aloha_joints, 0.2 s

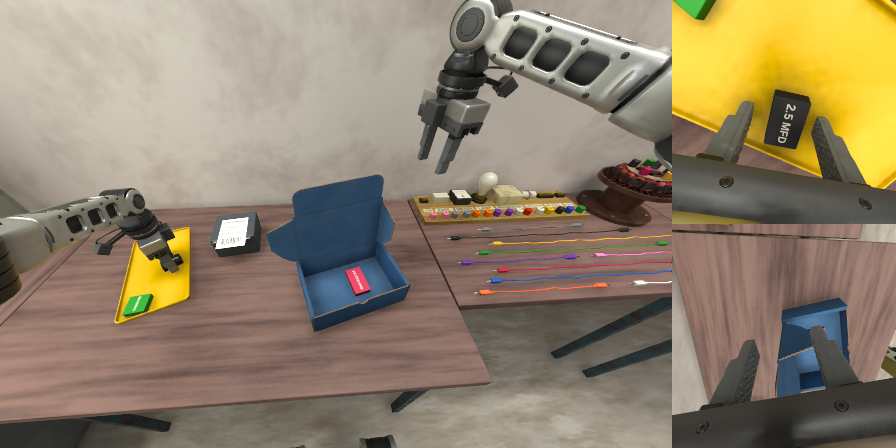R joints 100 40 -84 76 95 -102 -67, 525 -241 315, 2 2 -100, -97 -25 -2, 50. L joints 73 37 -101 34 101 -67 -58, 549 429 22, -1 0 -100, 81 59 0, 57. Torso joints 441. Base. Camera 122 -7 539, 72 -6 -69, -9 -100 0
[1.278, 0.654, -1.769, 0.591, 1.755, -1.176, -1.017, 0.51, 1.738, 0.698, -1.473, 1.334, 1.653, -1.778, -1.167, 0.45, 0.441, 0.000, 0.000, 0.000]

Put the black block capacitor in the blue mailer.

[1.266, 0.644, -1.764, 0.573, 1.755, -1.169, -1.025, 0.51, 1.738, 0.698, -1.472, 1.335, 1.653, -1.778, -1.167, 0.45, 0.441, 0.000, 0.000, 0.000]
